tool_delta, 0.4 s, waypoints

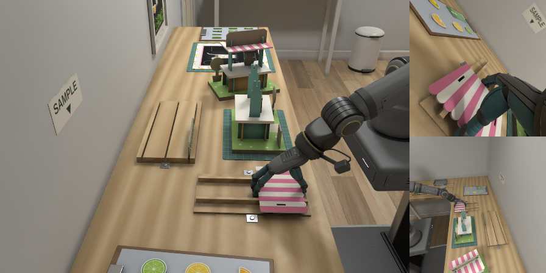R 158 549 613, -1 100 5, -100 -1 -3, 81, tips 13 -16 100, 18 92 102, 3 91 104. Base. Camera 1385, -1 55 84, 100 1 0

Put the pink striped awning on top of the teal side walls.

R499499484501500500498t500503501i500493503m500494501 B500500500
